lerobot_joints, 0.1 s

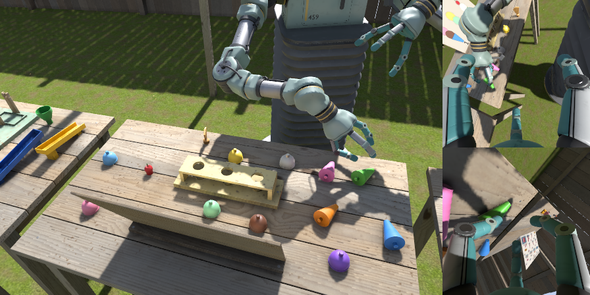R joints 59 25 -66 90 88 -60 -9, 582 38 83, 28 69 -67, 6 68 73, 55, tips 0 -35 147, 31 18 147, -30 18 147. L joints 51 43 -23 144 -122 106 -108, 357 98 268, 21 -71 -67, -94 -33 5, 142, tips 0 82 147, 71 -41 147, -71 -41 147. Torso joints 319. Base. Camera 1276 -305 732, -75 -7 -66, -3 100 -8
{"right_j1.pos": 58.9, "right_j2.pos": 24.7, "right_j3.pos": -66.2, "right_j4.pos": 90.0, "right_j5.pos": 88.0, "right_j6.pos": -60.0, "right_j7.pos": -9.1, "right_grip.pos": 38, "right_thumb_x.pos": 0.0, "right_thumb_y.pos": -35.3, "right_thumb_z.pos": 146.6, "right_index_x.pos": 30.5, "right_index_y.pos": 17.9, "right_index_z.pos": 146.7, "right_middle_x.pos": -30.5, "right_middle_y.pos": 17.9, "right_middle_z.pos": 146.7, "left_j1.pos": 50.7, "left_j2.pos": 43.2, "left_j3.pos": -22.7, "left_j4.pos": 143.9, "left_j5.pos": -121.9, "left_j6.pos": 106.1, "left_j7.pos": -108.2, "left_grip.pos": 100, "left_thumb_x.pos": 0.0, "left_thumb_y.pos": 82.0, "left_thumb_z.pos": 146.6, "left_index_x.pos": 71.1, "left_index_y.pos": -41.0, "left_index_z.pos": 146.5, "left_middle_x.pos": -71.1, "left_middle_y.pos": -41.0, "left_middle_z.pos": 146.5, "t1.pos": 319.0, "forward.pos": 0.0, "left.pos": 0.0, "turn_left.pos": 0.0}

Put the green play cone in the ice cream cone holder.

{"right_j1.pos": 61.6, "right_j2.pos": 22.2, "right_j3.pos": -65.8, "right_j4.pos": 87.4, "right_j5.pos": 88.8, "right_j6.pos": -70.2, "right_j7.pos": -19.6, "right_grip.pos": 39, "right_thumb_x.pos": 0.0, "right_thumb_y.pos": -35.5, "right_thumb_z.pos": 146.7, "right_index_x.pos": 30.7, "right_index_y.pos": 18.1, "right_index_z.pos": 146.8, "right_middle_x.pos": -30.7, "right_middle_y.pos": 18.1, "right_middle_z.pos": 146.8, "left_j1.pos": 50.6, "left_j2.pos": 43.2, "left_j3.pos": -22.7, "left_j4.pos": 143.9, "left_j5.pos": -121.9, "left_j6.pos": 106.1, "left_j7.pos": -108.2, "left_grip.pos": 100, "left_thumb_x.pos": 0.0, "left_thumb_y.pos": 82.0, "left_thumb_z.pos": 146.6, "left_index_x.pos": 71.1, "left_index_y.pos": -41.0, "left_index_z.pos": 146.5, "left_middle_x.pos": -71.1, "left_middle_y.pos": -41.0, "left_middle_z.pos": 146.5, "t1.pos": 319.4, "forward.pos": 0.0, "left.pos": 0.0, "turn_left.pos": 0.0}
